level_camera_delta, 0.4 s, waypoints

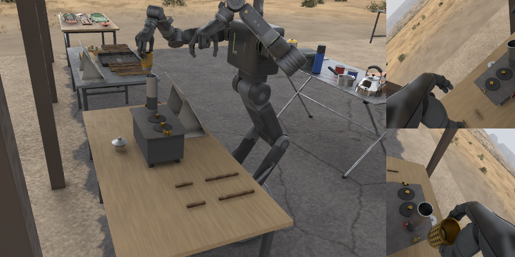R -216 421 1629, -1 100 -2, -43 -3 -90, 48, tips 15 15 124, 24 78 125, 6 78 125, -10 43 56, -22 42 51. L 58 312 1269, 0 100 1, 97 -1 23, 71, tips 15 -4 125, 24 -89 126, 6 -90 126, -10 -40 66, -21 -40 59. Base. Camera 883, 2 45 89, 100 -4 0

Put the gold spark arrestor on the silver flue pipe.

R531484419498520500485t503530493i498484497m500486496r500500500l501500500 L500500500500500500501t500500500i500500500m500500500r500500500l500500500 B500500500
